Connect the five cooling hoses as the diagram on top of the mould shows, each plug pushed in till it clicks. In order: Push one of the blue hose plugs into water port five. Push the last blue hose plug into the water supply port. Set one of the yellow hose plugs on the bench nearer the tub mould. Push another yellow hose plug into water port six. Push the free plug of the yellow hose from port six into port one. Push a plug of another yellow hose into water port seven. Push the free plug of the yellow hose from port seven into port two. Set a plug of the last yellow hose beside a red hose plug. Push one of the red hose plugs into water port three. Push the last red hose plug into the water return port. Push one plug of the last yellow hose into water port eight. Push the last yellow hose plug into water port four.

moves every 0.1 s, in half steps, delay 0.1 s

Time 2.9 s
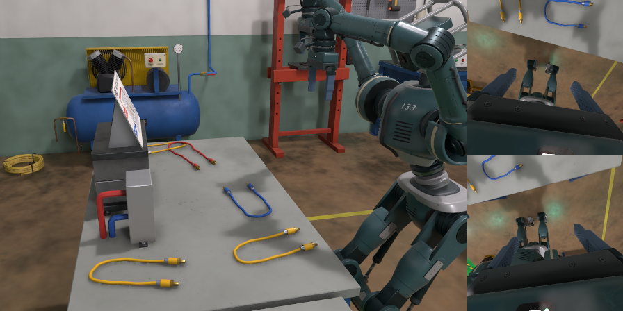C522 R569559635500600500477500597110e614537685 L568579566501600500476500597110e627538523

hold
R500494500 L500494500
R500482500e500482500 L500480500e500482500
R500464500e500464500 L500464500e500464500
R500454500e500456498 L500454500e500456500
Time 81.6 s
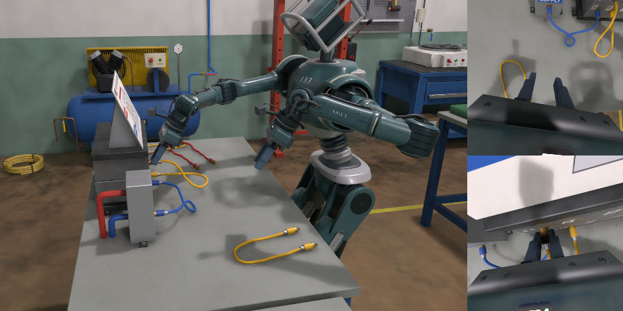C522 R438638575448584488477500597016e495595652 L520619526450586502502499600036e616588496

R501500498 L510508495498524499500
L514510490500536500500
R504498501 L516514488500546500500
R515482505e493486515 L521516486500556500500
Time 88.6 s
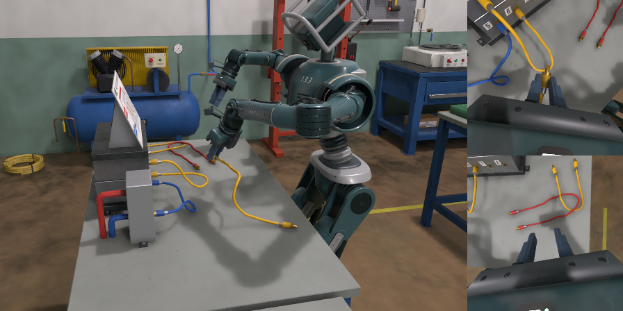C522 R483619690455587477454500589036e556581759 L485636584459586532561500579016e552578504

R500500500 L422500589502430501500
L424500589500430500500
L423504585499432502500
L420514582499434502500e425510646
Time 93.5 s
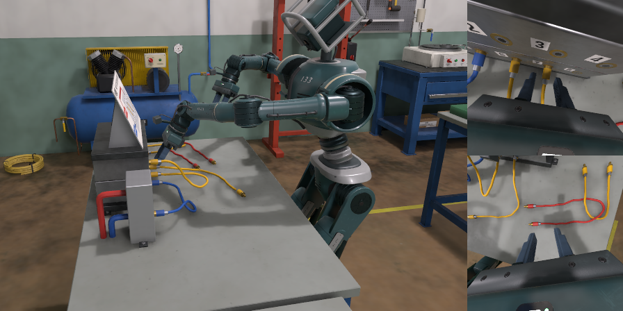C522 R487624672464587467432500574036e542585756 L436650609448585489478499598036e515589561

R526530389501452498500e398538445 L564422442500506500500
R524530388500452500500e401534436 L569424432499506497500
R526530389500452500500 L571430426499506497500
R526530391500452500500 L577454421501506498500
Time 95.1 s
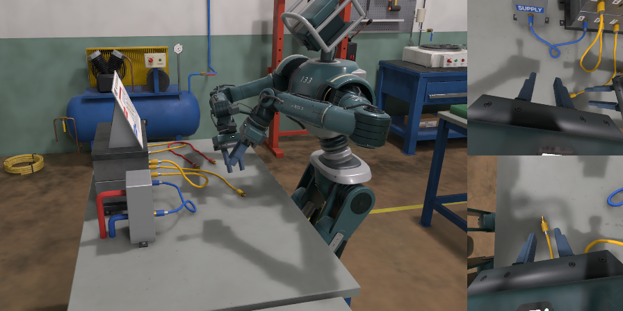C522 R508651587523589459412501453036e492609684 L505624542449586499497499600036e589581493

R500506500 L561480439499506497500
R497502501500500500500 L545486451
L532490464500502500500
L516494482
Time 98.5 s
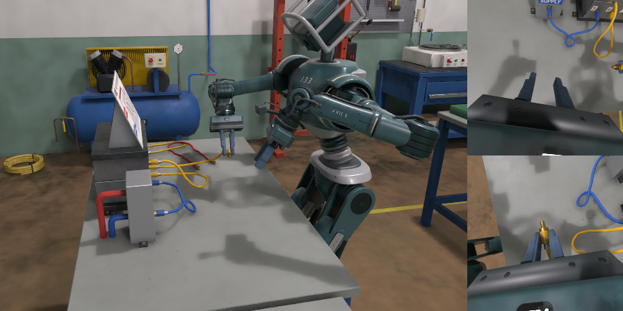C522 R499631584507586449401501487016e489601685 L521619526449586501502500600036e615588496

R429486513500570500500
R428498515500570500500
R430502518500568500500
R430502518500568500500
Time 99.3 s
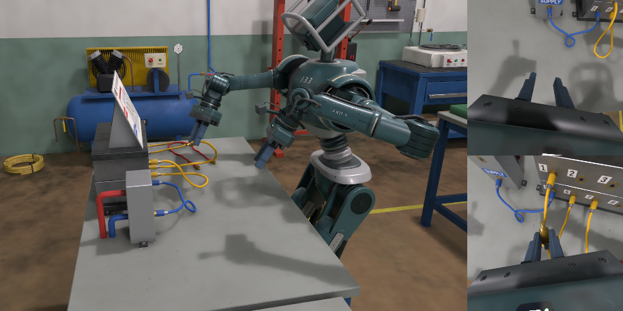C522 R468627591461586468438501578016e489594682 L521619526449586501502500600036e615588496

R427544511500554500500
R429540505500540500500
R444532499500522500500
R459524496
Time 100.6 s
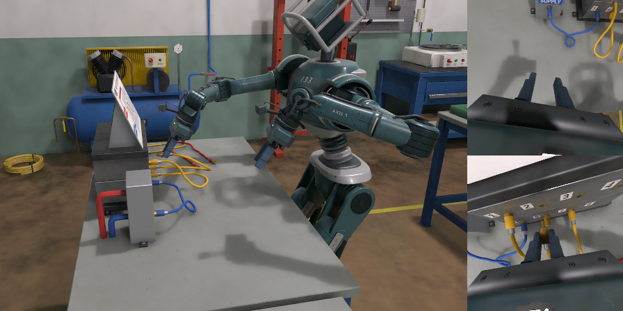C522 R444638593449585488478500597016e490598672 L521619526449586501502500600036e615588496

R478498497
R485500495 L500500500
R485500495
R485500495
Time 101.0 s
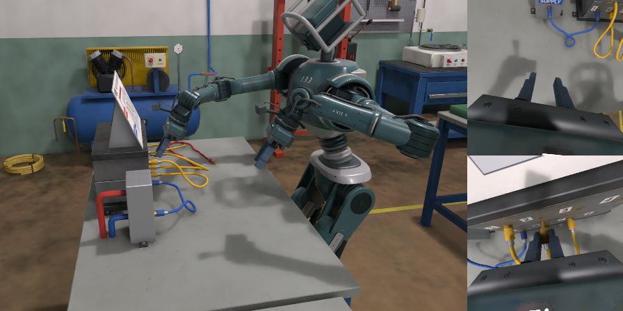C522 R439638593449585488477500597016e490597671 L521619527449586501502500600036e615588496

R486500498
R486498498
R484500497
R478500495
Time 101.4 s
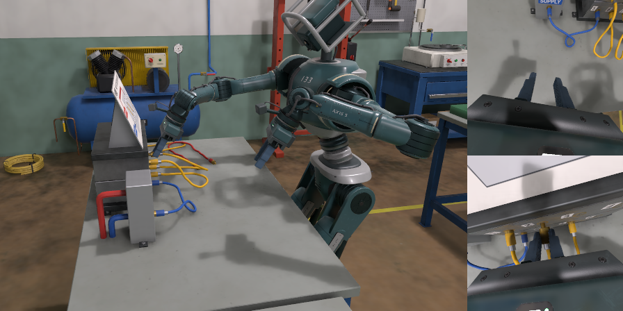C522 R437638592450586488477500597016e490597669 L521619527449586501502500600036e615588496

R473500494
R473502494
R468502494
R464502493
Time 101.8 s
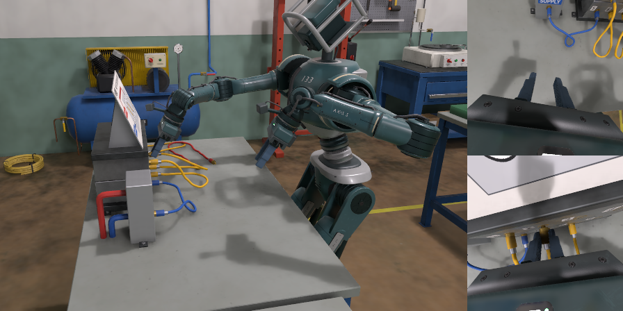C522 R435638592451587489478499597016e490597667 L521618527449586501502500600036e615588496

R463502493
hold
R472502496
R480502496e499496510
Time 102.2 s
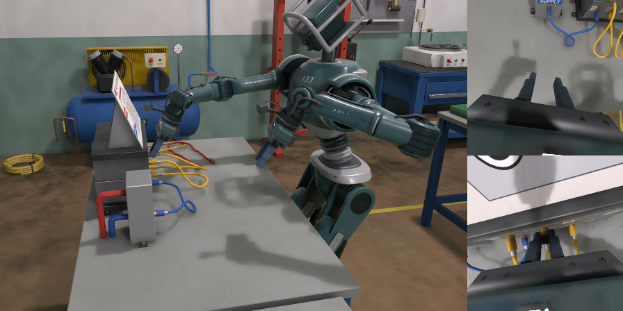C522 R434638592452587490478499597016e491596666 L521618527449586501502500600036e615588496

R492502500
R500502500
R506500502
R508500502
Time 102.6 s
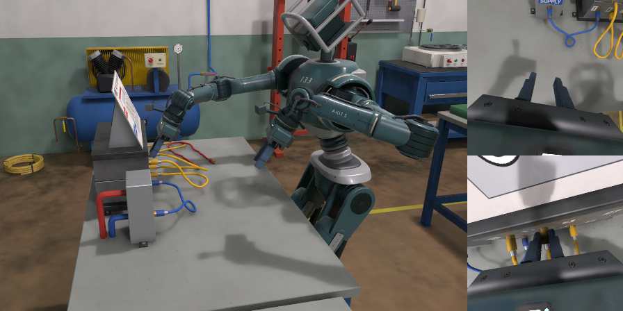C522 R434638592449585488477500597016e490596668 L520619526449586501502500600036e615588496

hold
R508500502500500500500
hold
R506500502500500500520
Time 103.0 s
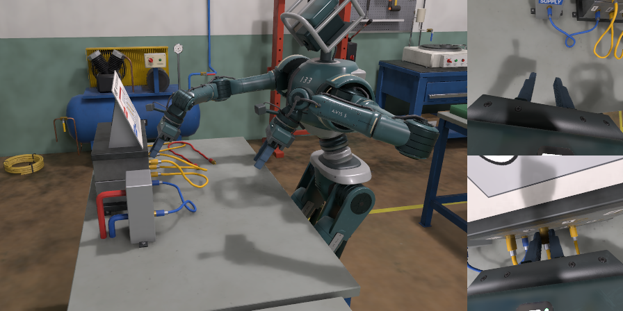C522 R434638592449585487477500597016e490596669 L520619526449586501502499600036e615588496

R502500501
R498500499
hold
R502498501
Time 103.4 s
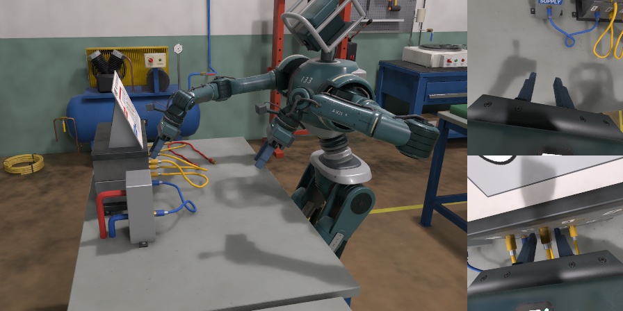C522 R434638592449585487477500597036e490596669 L521619527449586501502500600036e615588496

R515480505
R526462510
R524450522500498500500
R513448540500496500500
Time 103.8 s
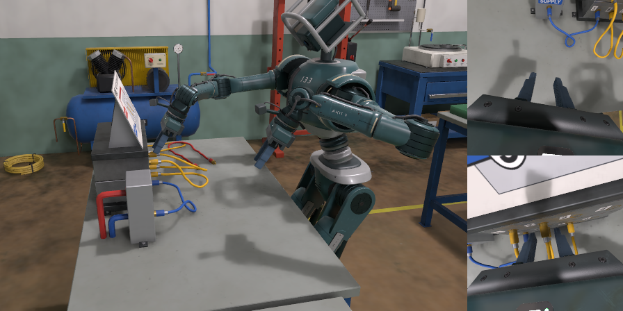C522 R438633593449585487477500597036e489595671 L520619527449586501502500600036e615588496

R491464570500490500500e494482574
R470484595500486500500
R462496610500484500500
R461502611500484500500
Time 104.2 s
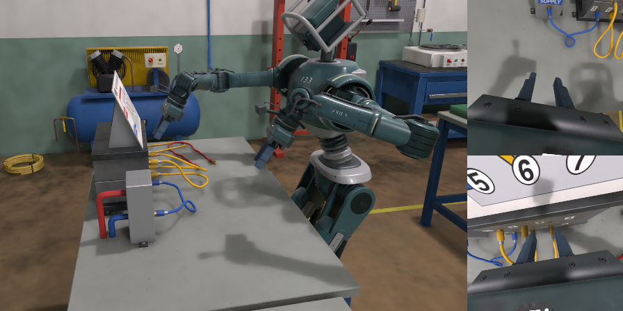C522 R435626610450585483469500595036e488592686 L520619527449586501502499600036e615588496

R461500611500484500500
R461500611500484500500e523498587
R464500610500486500500
R464500610499486502500
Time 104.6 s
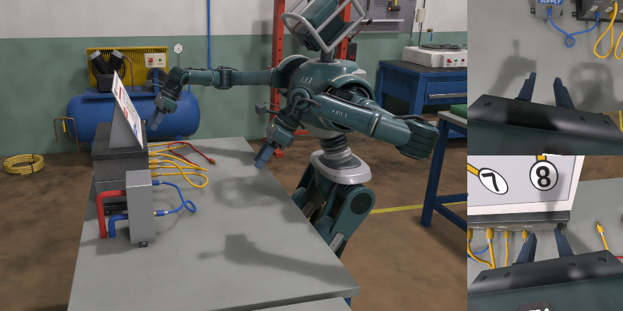C522 R426626634452585477458500591036e493593707 L521619527449586501502499600036e615588496

R462506610499484502500
R462516608500484500500
R467542599500486500500
R471566587502488501500
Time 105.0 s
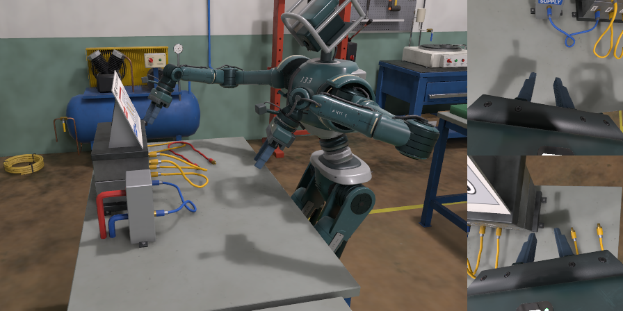C522 R418629658455584471448501585036e499595721 L520619527449586501502499600036e615588496

R474582576502490501500e520522523
R477586566499492502500
R481580553499494502500
R486572538500494500500 L500500500
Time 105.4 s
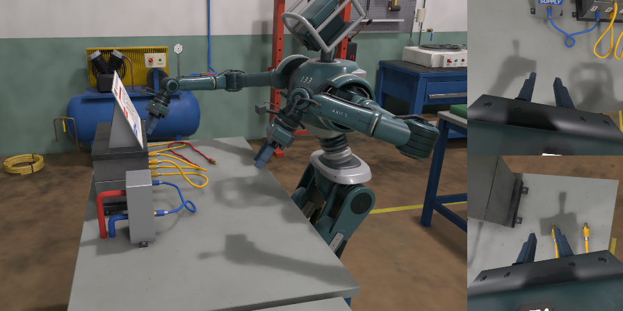C522 R413646674457584468441501581036e503600726 L520619527449586501502500600036e615588496

R493556521
R497544510
R499524502
hold
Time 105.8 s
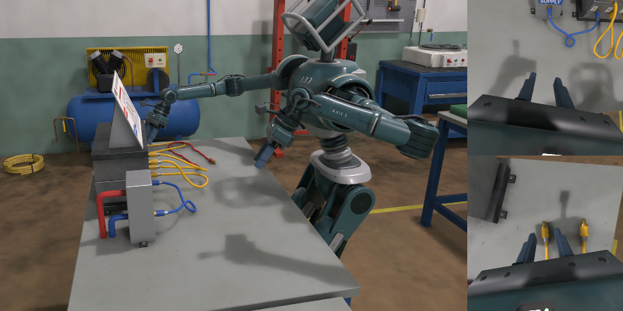C522 R411658678457584467440501580036e504605725 L520619527449586501502500600036e615588496

hold
hold
R497514495503506497500
R493528489506510494500
R492540487506512494500
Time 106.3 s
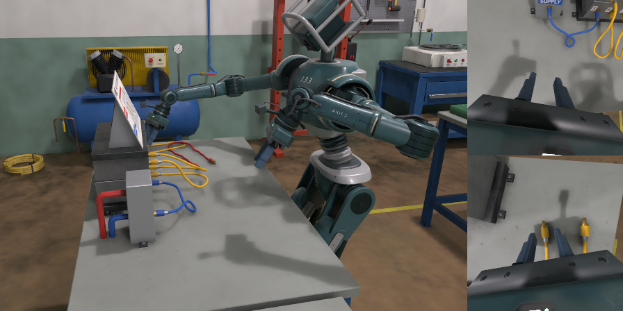C522 R411659678458585468441501581036e504606724 L520619527449586501502500600036e615588496

R493542489504510495500
R497536495501506496500
R498526499
R500514500
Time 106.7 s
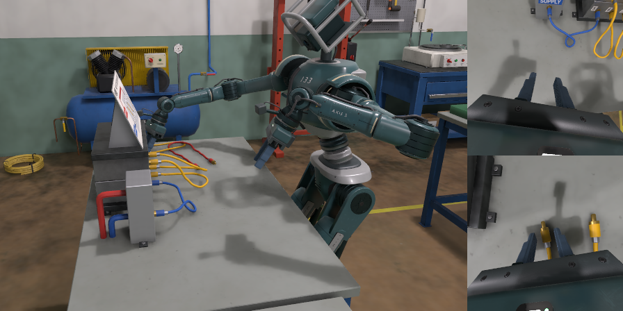C522 R410667675459587474447501585036e501609719 L520619527449586501502500600036e615588496

R500504500
hold
R500500500500500500472
hold
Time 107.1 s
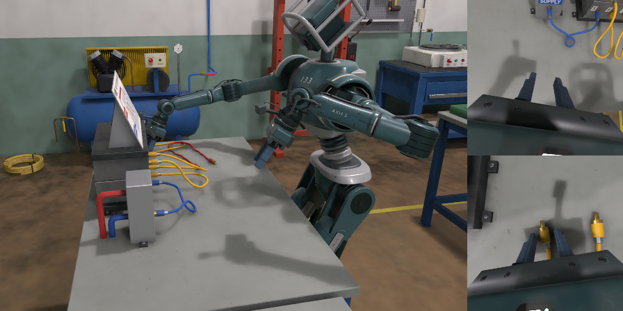C522 R410669675459587474447500585036e501609718 L520619527449586501502500600036e615588496

hold
hold
hold
hold
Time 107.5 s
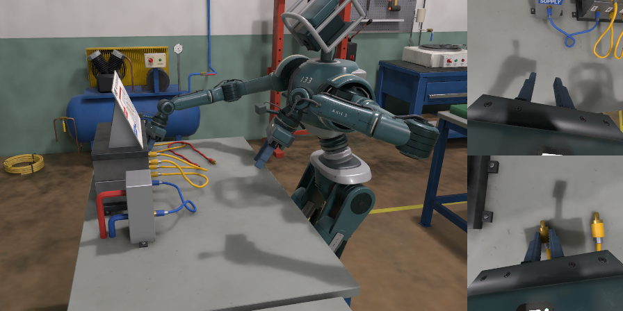C522 R410669675459587474447500585016e501609718 L520619527449586501502500600036e615588496

hold
hold
R504478501
R512456502500496500500
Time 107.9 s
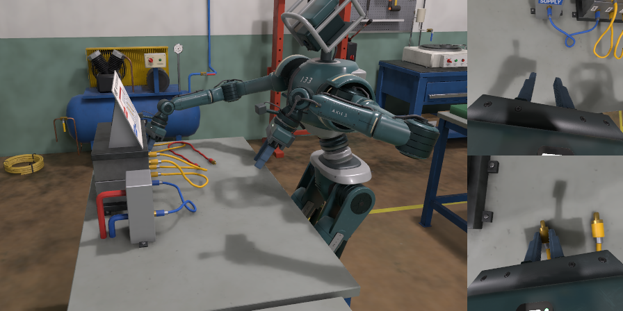C522 R410669675459588474447501585016e501609718 L520619527449586501502500600036e615588496

R526444496500484500500e513470533
R545448483500468500500
R557462472500454500500
R565478466500446500500
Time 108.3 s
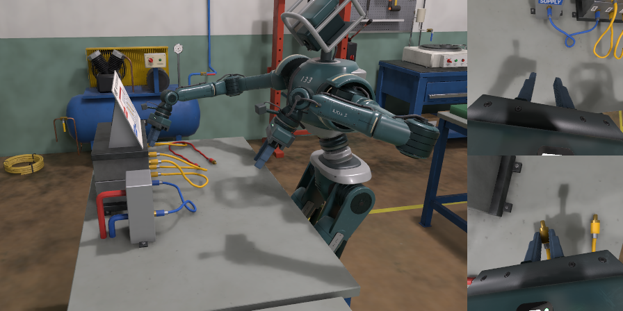C522 R417658673464587468434500575016e504604724 L520619527449586501502500600036e615588496

R568486463500444500500
R568488464498444499500
R568490469498444499500
R570494478500444500500
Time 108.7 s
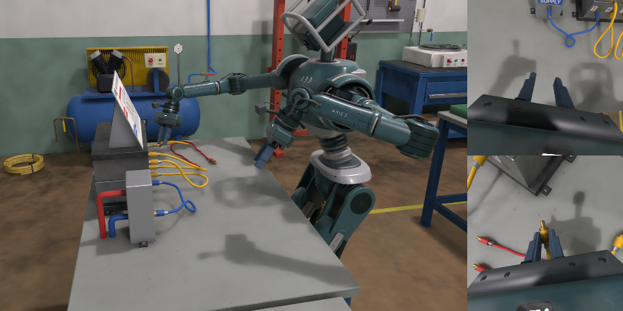C522 R432655666480587455409500541016e507604729 L520619527449586501502500600036e615588496

R569498488500442500500
R570504499500442500500
R572508506500444500500
R570508509500444500500e510496514
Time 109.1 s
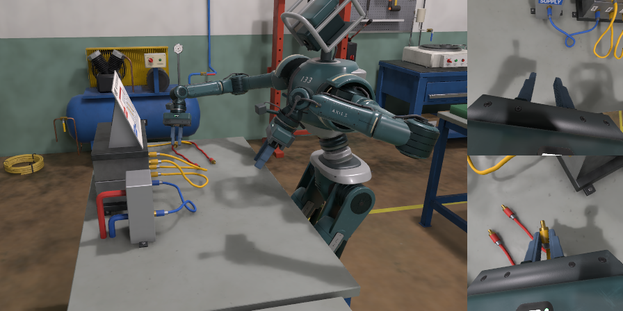C522 R448655664500587451400500499016e510605732 L520619527449586501502500600036e615588496

R568514511500444500500e509496511
R564522509500448500500
R548540509500462500500
R529556507501476498500
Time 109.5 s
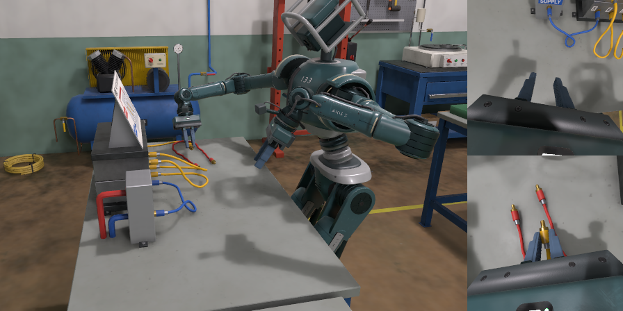C522 R462659666519587455408500461016e512605735 L520619526449586501502500600036e615588496

R512552502
R502538501500498500518
R500520500
hold
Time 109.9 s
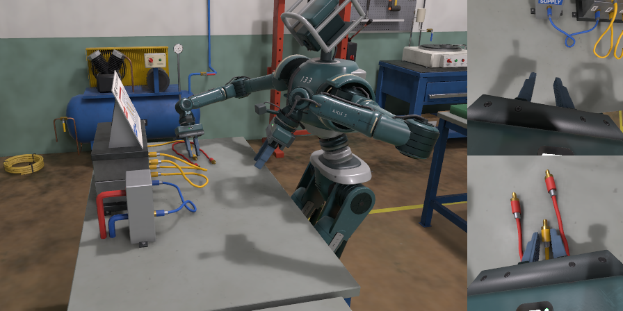C522 R464669666523587456411500454027e512609734 L520619527449586501502500600036e615588496

hold
hold
hold
hold
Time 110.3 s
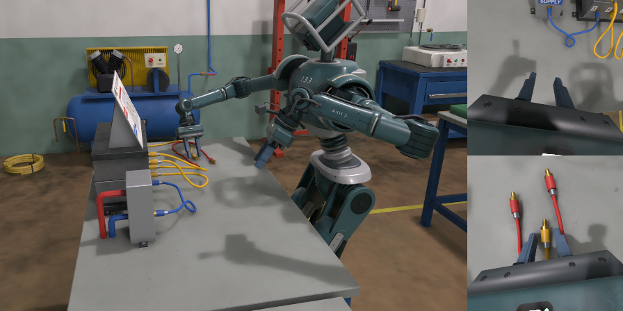C522 R464669666523587456411500454034e512609734 L520619527449586501502500600036e615588496

R500498500
hold
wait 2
R496484507500498500503
R492464512
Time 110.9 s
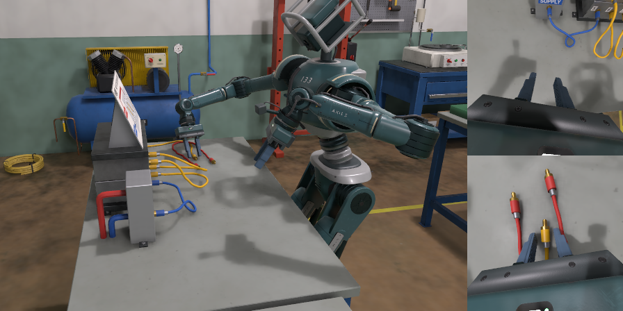C522 R464668666523587456411500454034e513609734 L520619527449586501502500600036e615588496

R494450494
R498444466500498500500
R503452436500496500500
R507466416500496500500e467492465
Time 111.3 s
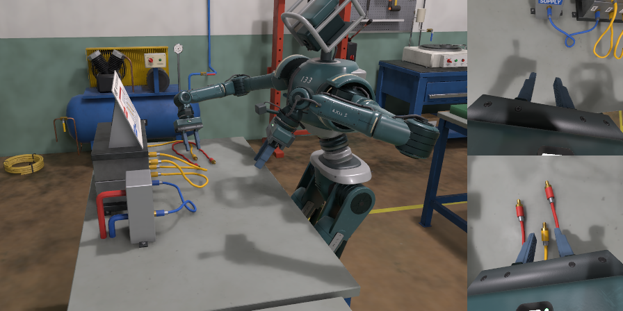C522 R463659664523587457412500453037e511606733 L520619527449586501502500600036e615588496

R510482415500496500500e468498461
R509496430
R505514456
R502526480
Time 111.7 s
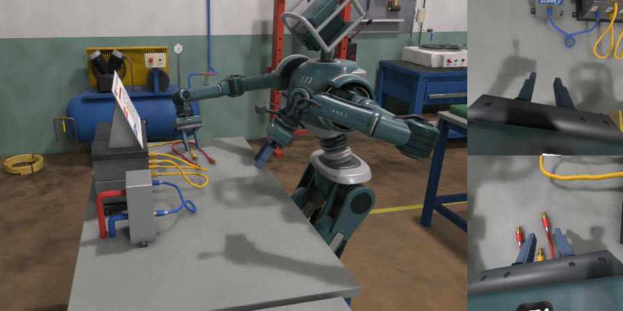C522 R465654648524587458413500451037e504606725 L520619526449586501502500600036e615588496

R499520496
R500508500
hold
hold
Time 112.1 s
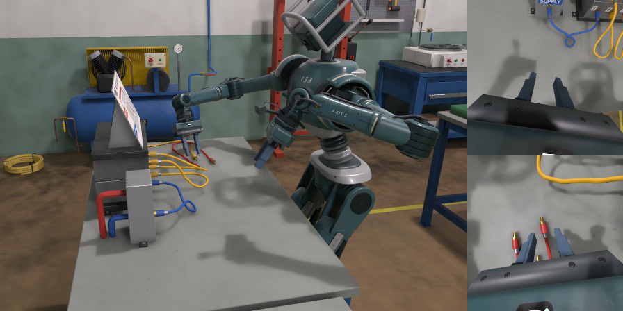C522 R465658645524587457413500451037e504608723 L520619527449586501502500600036e615588496

R506514494500498500500
R515528486498498499500
R517540480
R514544483497500497500
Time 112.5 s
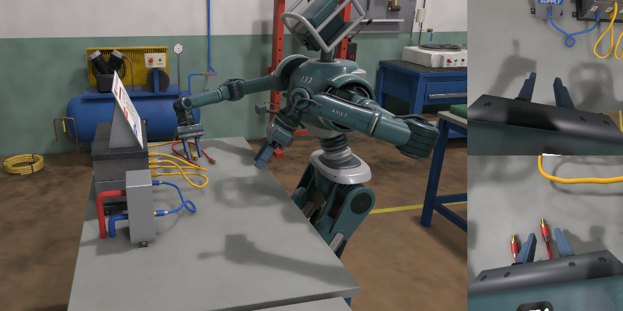C522 R467662643525587457413500450037e504610723 L520619527449586501502500600036e615588496

R509538490
R503528497500500500500
R500514500
hold
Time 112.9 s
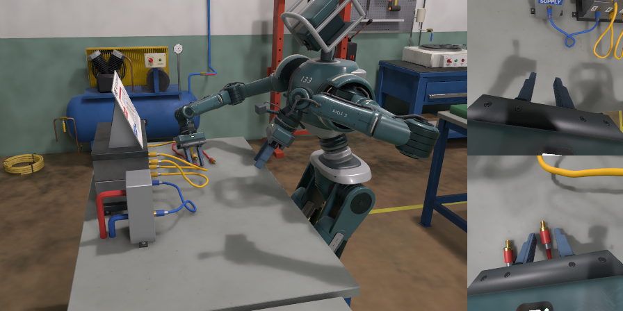C522 R469669641525586456413500450037e505613721 L520619527449586501502500600036e615588496

hold
R500500500500500500471
hold
hold
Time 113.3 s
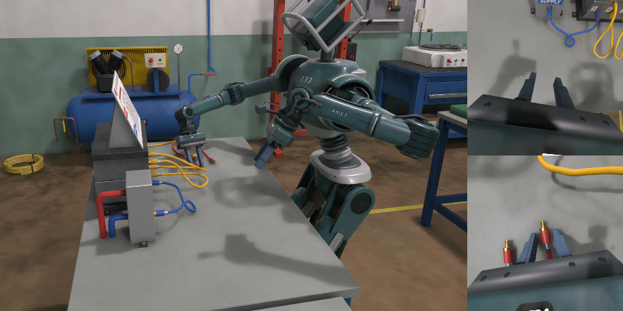C522 R469669641525586456413500450027e505614721 L520619527449586501502500600036e615588496

hold
hold
hold
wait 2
R500476500
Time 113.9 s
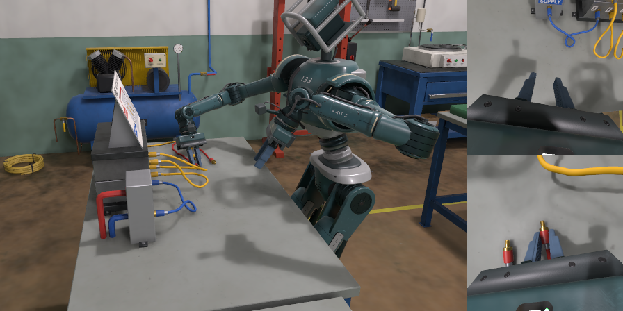C522 R469669641525586456413500450016e505614721 L520619527449586501502500600036e615588496

R499452497500502500500
R496428492500510500500
R493414487500518500500e493464510
R487396481500528500500e491456510
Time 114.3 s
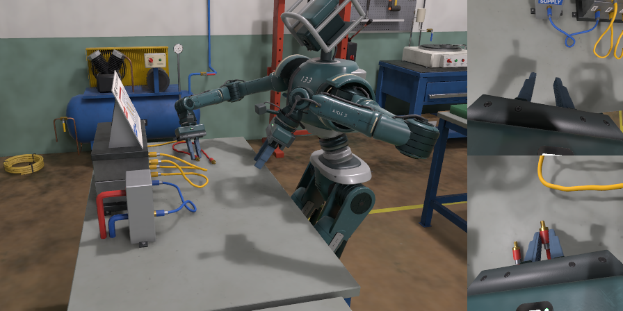C522 R468658640523586455411500455016e504611722 L520619527449586501502500600036e615588496

R482386476498538499500e490456505
R481384473498544499500
R482394471501550498500
R483426466501560498500
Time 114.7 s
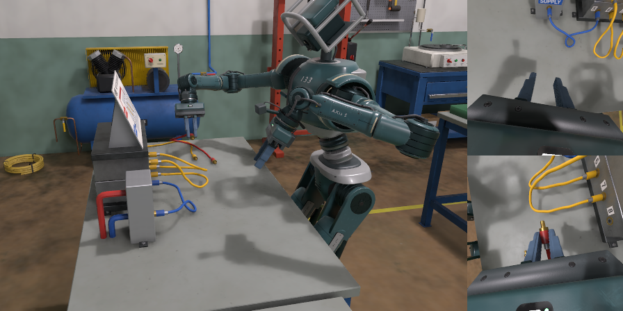C522 R465634635509586450401500483016e502601724 L520619527449586501502500600036e615588496

R484464464500566500500
R485488466500568500500
R487498467498568499500
R489500467498570499500
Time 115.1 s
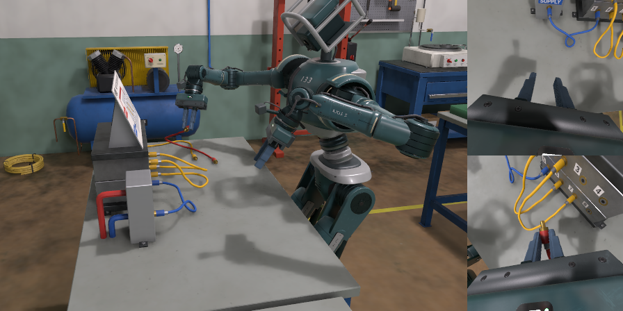C522 R461626627484586452405500531016e500596721 L520619527449586501502500600036e615588496

R489502469501570498500e477488459
R482504469501568498500e474486450
R477510468500568500500
R461522465500568500500
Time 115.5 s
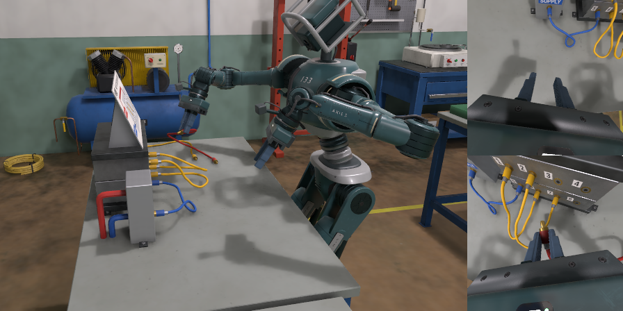C522 R458627620463586466432500574016e495594713 L520619527449586501502500600036e615588496

R444532464498566499500
R435538465498554499500
R436538472500540500500
R445530481500522500500
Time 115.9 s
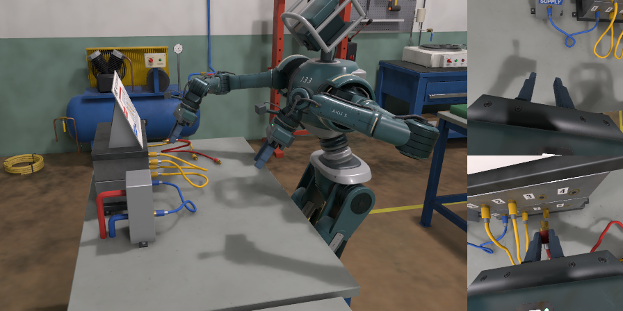C522 R446634613452586485470500595016e490596696 L520619526449586501502500600036e615588496

R459522489500508500500
R478512495
hold
R500500500
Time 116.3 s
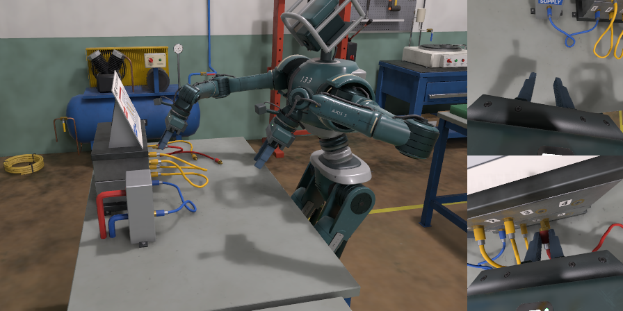C522 R439638610451586488477500597016e489598688 L520619527449586501502500600036e615588496

hold
hold
R489502501
R481502500499502502500
R480502498
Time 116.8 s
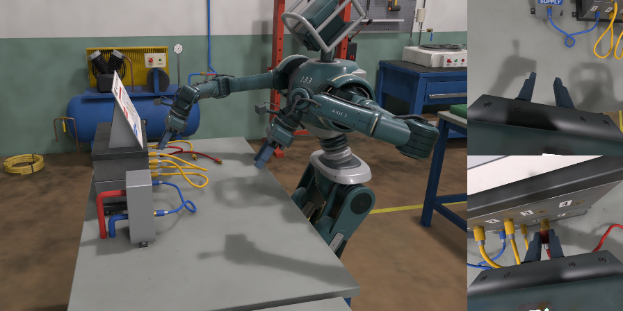C522 R438638610451586488477500597016e489598688 L520619527449586501502500600036e615588496

R482500497
R484500497
R487498496
R487498496
